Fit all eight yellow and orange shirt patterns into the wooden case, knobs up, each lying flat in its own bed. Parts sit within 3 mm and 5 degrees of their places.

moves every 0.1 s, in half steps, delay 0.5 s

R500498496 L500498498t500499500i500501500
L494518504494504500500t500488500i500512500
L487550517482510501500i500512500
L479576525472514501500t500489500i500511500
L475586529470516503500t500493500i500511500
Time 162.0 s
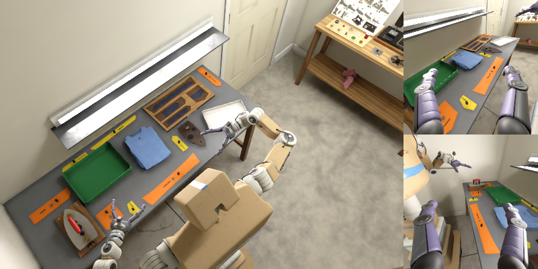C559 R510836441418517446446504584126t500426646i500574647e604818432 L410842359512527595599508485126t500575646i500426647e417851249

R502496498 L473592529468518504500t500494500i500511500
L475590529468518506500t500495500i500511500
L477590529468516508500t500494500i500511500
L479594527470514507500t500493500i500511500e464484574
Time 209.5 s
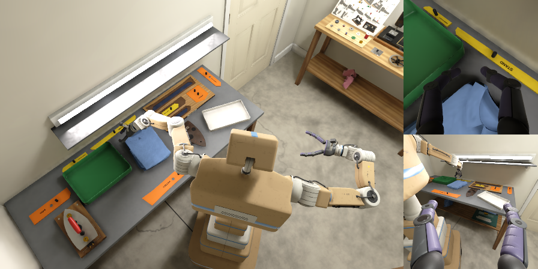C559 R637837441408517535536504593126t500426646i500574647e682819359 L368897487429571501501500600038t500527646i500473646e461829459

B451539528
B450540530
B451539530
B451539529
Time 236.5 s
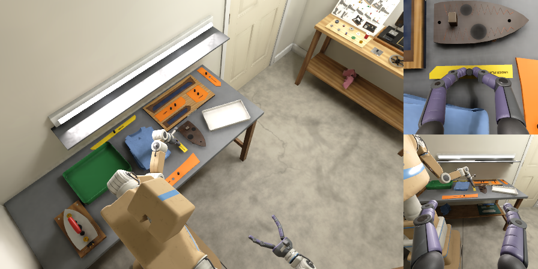C559 R569836331438517576578504563126t500426646i500574647e569818236 L458908484534588534570500429007t500510645i500486646e434864397

L496498502
hold
L496498502
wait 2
Li500533481
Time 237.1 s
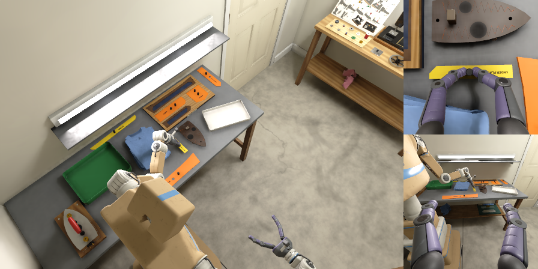C559 R569836331438517576578504563126t500426646i500574647e569818236 L458909484534588534570501429007t500510645i500486646e434864397

L498504500
L498518500500500502500
L500524500
L498520500500498502500
L498510498
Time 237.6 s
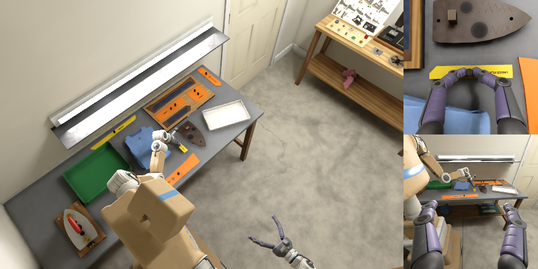C559 R569836331438517576578504563126t500426646i500574647e569818236 L458909484534588534570501429007t500510645i500486646e434864397

hold
L498500500
L498500500
hold
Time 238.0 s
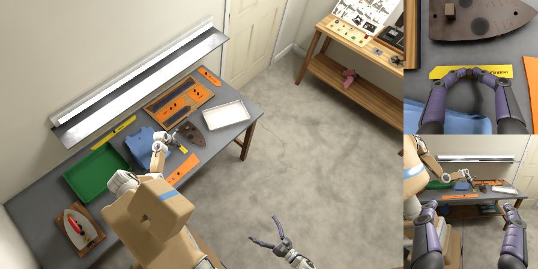C559 R569836331438517576578504563126t500426646i500574647e569818236 L458913484532588534570501429007t500510645i500486646e433864397

Lt500490495i500518492
Lt500501500i500501500
Lt500502500i500498500
Lt500504500i500496500
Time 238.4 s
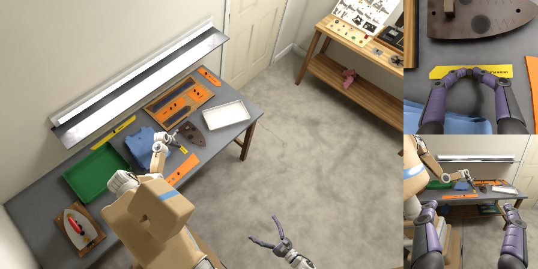C559 R569836330438517576578504563126t500426646i500574647e569818236 L458914484532588534571502429008t500511645i500486646e433864397

Lt500512500i500490500
Lt500516500i500485500
Lt500512501i500491501
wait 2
Li500501500
hold
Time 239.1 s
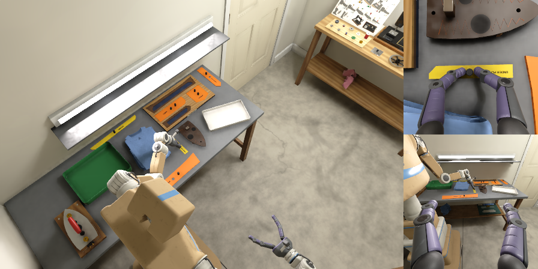C559 R569836331438517576578504563126t500426646i500574647e569819236 L458914484532588534571502429023t500519645i500479646e433864397

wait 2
L498496500
L498484500
L498466500502498500500
L496452500502490498500
L498444498502480498500
L498448498504470496500
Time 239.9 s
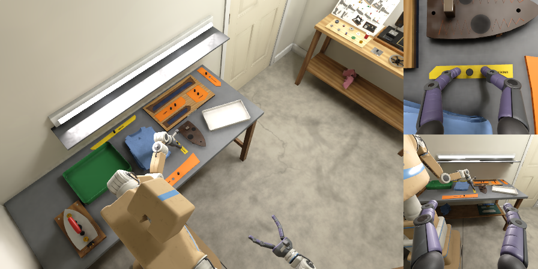C559 R569836331438517576578504563126t500426646i500574647e569818236 L458914484532588534571502429038t500528646i500473647e433864397

L500466498504468496500
L500478498504466496500
L500486500506466496500e460510502
L500492500506466496500e458508508
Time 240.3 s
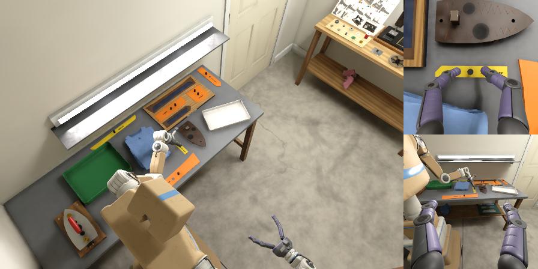C559 R569836331438517576578504563126t500426646i500574647e569818236 L458905484530588538576502435038t500528646i500473647e432865396

L500492498506466498500e461502516
L500492498506466498500e465496526
L500492500506468498500e470490534
L500492498506466498500
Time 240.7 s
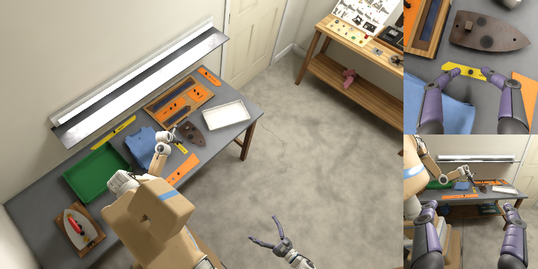C559 R569836331438517576578504563126t500426646i500574647e569818236 L458899484522585547590502456038t500528646i500473647e425867395

L500492498506466498500
L500494498504466498500
L500492500504466500500
L500492498506466500500
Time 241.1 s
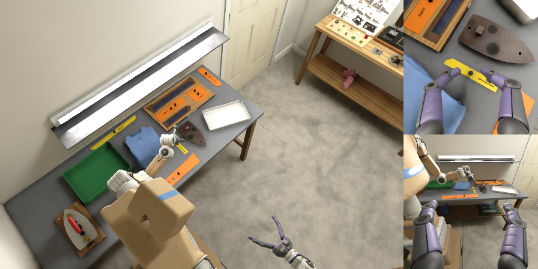C559 R569836331438517576578504563126t500426646i500574647e569819236 L459898484510583555598501480038t500528646i500473647e417867400

L500492498506466500500
L502492498504468502500
L502490500504468502500e532462537
L500490500504466502500e533466528
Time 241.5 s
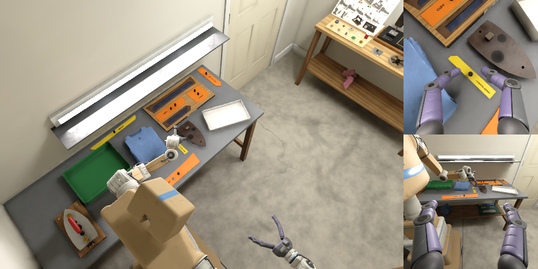C559 R569836331438517576578504563126t500426646i500574647e569819236 L459897484496580559600501505038t500528646i500473647e414861411

L500494498504466502500e545470518
L500498498506466502500
L502502498506466502500
L502514500504470502500
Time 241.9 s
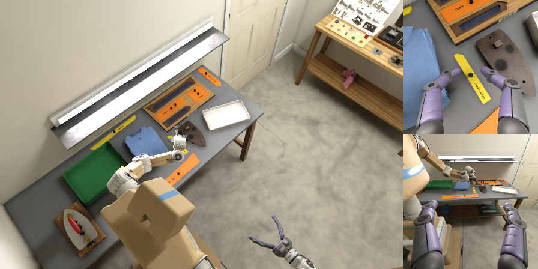C559 R569836331438517576578504563126t500426646i500574647e569819236 L459895484481577560595500530038t500528646i500473647e418853420

L500530500502478502500
L498534496502486502500
L496520496
hold
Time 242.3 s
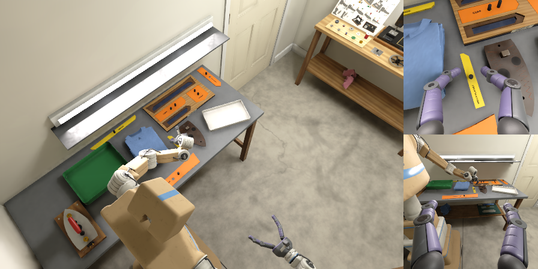C559 R569836331438517576578504563126t500426646i500574647e569819236 L459895485464574557584500553038t500528646i500473647e429848422

hold
hold
hold
L498496498
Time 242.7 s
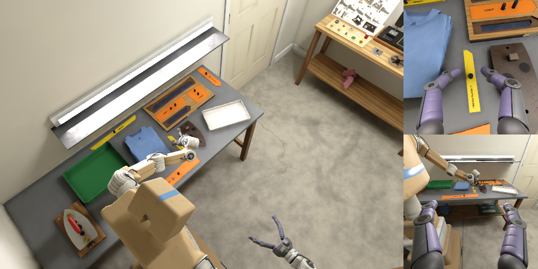C559 R569836331438517576578504563126t500426646i500574647e569819236 L459901484457573553578500563038t500528646i500473647e437849417

L498496496
hold
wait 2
L496520500t500495500i500505500
L496544498
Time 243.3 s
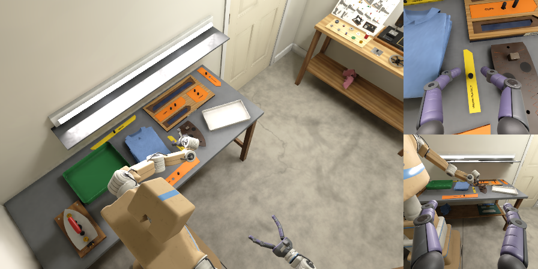C559 R569836331438517576578504563126t500426646i500574647e569819236 L459901484457573553578500563038t500528646i500473647e437849417

L496548496t500495500i500505500
L498540498t500495500i500505500
L498528498t500495500i500505500
L498520498t500495500i500505500
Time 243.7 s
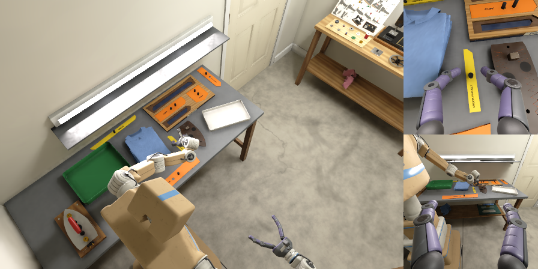C559 R569836331438517576578504563126t500426646i500574647e569819236 L459903484457573553578500563036t500527646i500474647e437850416

L496510498t500495500i500505500
Lt500495500i500505500
Lt500495500i500505500
Lt500495500i500505500
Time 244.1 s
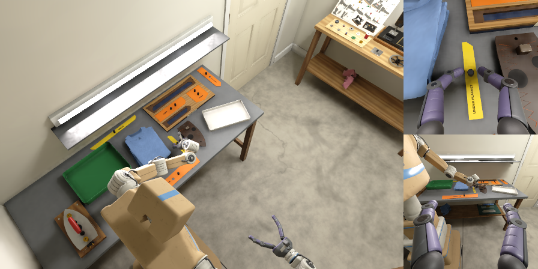C559 R569836331438517576578504563126t500426646i500574647e569819236 L459912484457573553578500563023t500520646i500480647e440852412

Lt500499500i500501500
Lt500491496i500514494
Lt500483491i500526486
Lt500477487i500534480
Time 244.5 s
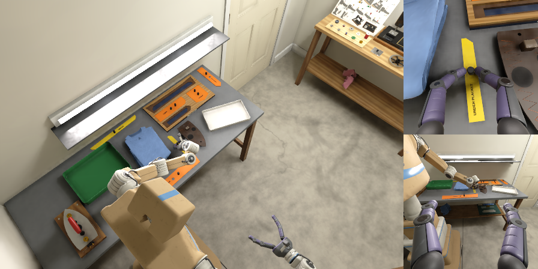C559 R569836331438517576578504563126t500426646i500574647e569819236 L459914484457573553578500563012t500514646i500485647e440852411

L496494500
L496476502500504500500
L496460504500508500500t500479489
L494452506500520500500
L494454510500530500500
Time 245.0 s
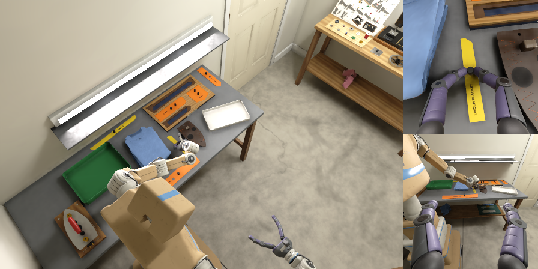C559 R569836331438517576578504563126t500426646i500574647e569819236 L459914484457573553578500563008t500512646i500487646e440852411

L493462512500534500500
L495468512500536500500
L495474512500536500500
L495476514500536500500
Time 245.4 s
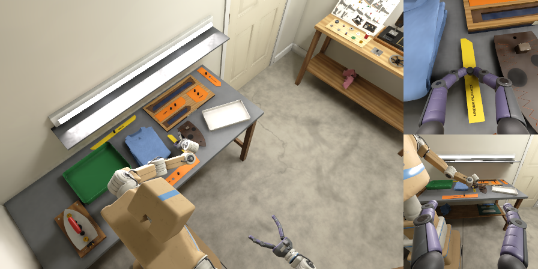C559 R569836331438517576578504563126t500426646i500574647e569819236 L459908485460573555581500559007t500511645i500487646e435853414

L493476514500536500500
L495474514500536500500
L495476514502536498500
L495476514502536498500
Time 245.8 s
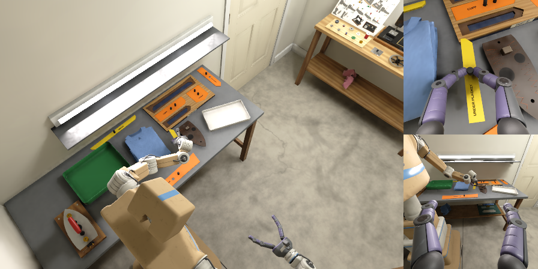C559 R569836331438517576578504563126t500426646i500574647e569819236 L459901488476573564593500536007t500511645i500487646e421856416

L495476514500536500500
L495478516500536500500e506524458
L493480516502536498500
L493484516502536498500
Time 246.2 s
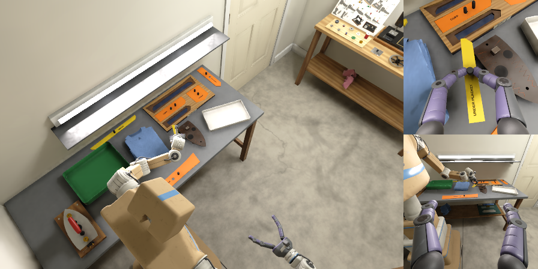C559 R569836331438517576578504563126t500426646i500574647e569819236 L459896491493573568600500510007t500511645i500487646e412861411

L493498514500532500500
L493510512500528500500
L496510506502518500500
hold
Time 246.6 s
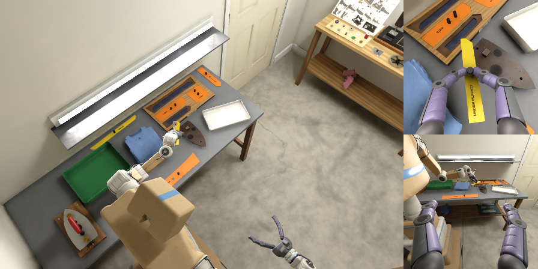C559 R569836331438517576578504563126t500426646i500574647e569819236 L458892494512573567599500483007t500511645i500487646e413866402

L496498500
hold
hold
hold
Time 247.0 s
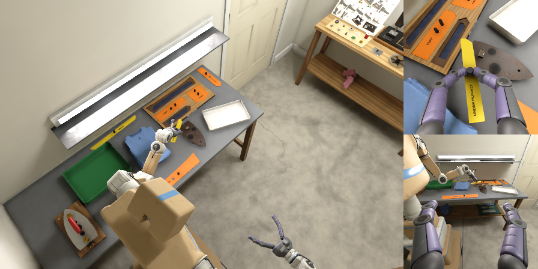C559 R569836331438517576578504563126t500426646i500574647e569819236 L458892497527573563592500461007t500511645i500487646e421867398

B501500500
B506499501
B512498502
B519498503
B526497504
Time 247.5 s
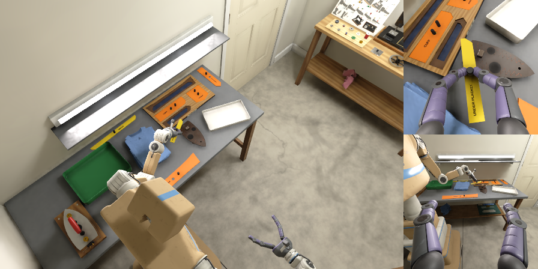C559 R569836331438517576578504563126t500426646i500574647e569819236 L458893497527573563592500460007t500511645i500487646e421867398

B531496505
B536496506
B540496506
B543495507
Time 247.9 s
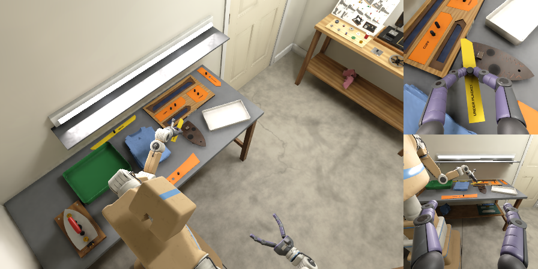C559 R572836334437517576578504563126t500426646i500574647e574819240 L461892500527573563592500461007t500511645i500487646e424867401

B546494507
B546494507
B547495508
B547495508
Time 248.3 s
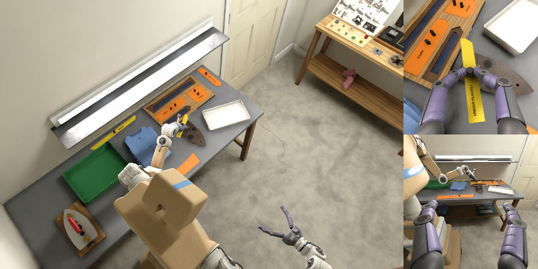C559 R584836345436517575577504564126t500426646i500574647e586819251 L469893509526573564593500462007t500511645i500487646e434867410

B546495507
B543495507
B539495506
B535496506
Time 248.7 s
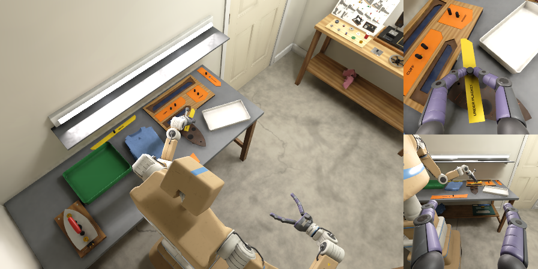C559 R599836360434517574575504566126t500426646i500574647e604819266 L481892522524573564593500464007t500511645i500487646e448867421

B531496505
B524497504
B518498503
B512499502
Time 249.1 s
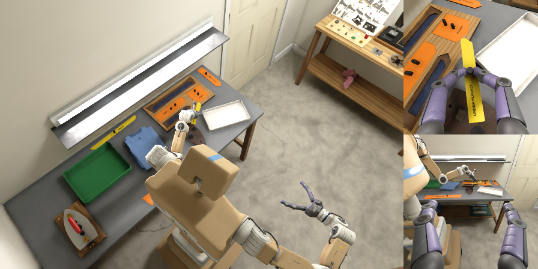C559 R613837375433517572574504568126t500426646i500574647e619819280 L491893534523573565594500466007t500511645i500487646e460867432

hold
hold
hold
L467508528500512500500
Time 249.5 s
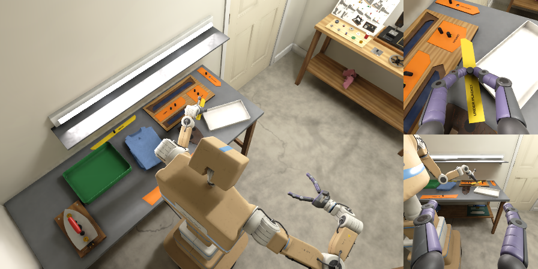C559 R621836384432517571573504569126t500426646i500574647e628818289 L497893541522573565595500467007t500511645i500487646e468867439

L439520555500526502500
L420528554500534500500
L410526538500536500500
L402524513500538500500
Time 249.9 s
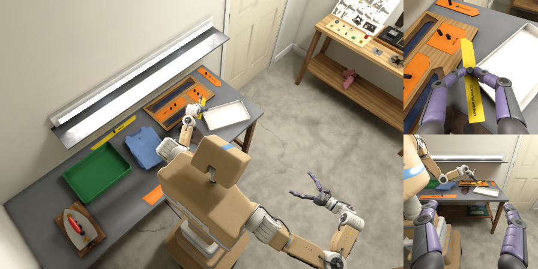C559 R621836385432517571573504569126t500426646i500574647e629818290 L498892542522573565595500468007t500511645i500487646e468867440

L401524485500538500500
L404522461500536500500e415474532
L411520446500532500500
L425516448498526500500
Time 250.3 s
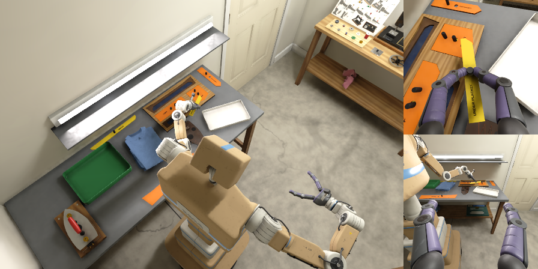C559 R622836385432517571573504569126t500426646i500574647e629819291 L482898552535573559585501447007t500511645i500487646e467861453

L444512457498520500500
L469504473
L489500488
hold
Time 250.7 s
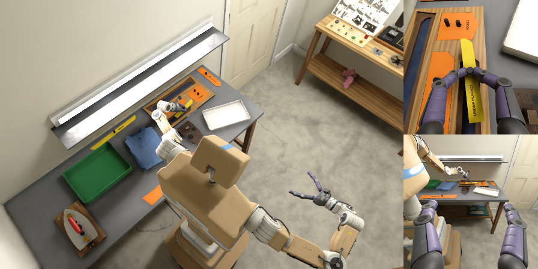C559 R621836385432517571573504569126t500426646i500574647e629819291 L463904546549572548568502427007t500511645i500487646e451855460

hold
hold
hold
L500498498
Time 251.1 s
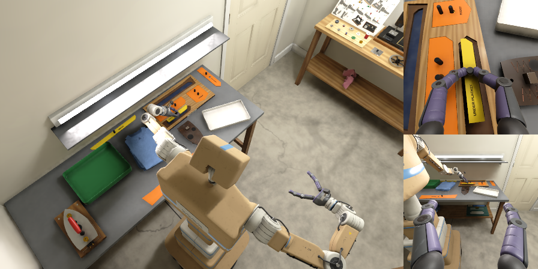C559 R621836385432517571573504568126t500426646i500574647e629819291 L456905540554573543562501421007t500511645i500487646e443853460

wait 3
L500508496500502502500
L502518494502502502500
L500522494
L500520496
L498518498
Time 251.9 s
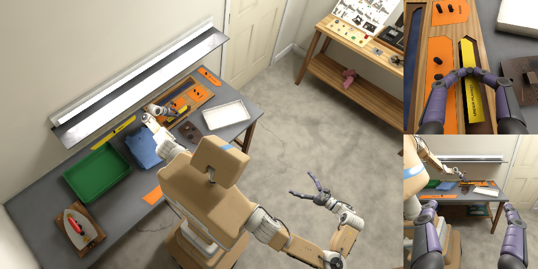C559 R621836385432517571573504569126t500426646i500574647e629819291 L456906540553573543562501421007t500511645i500487646e444853460

L498514498
L498508498t500480490i500534480
hold
hold
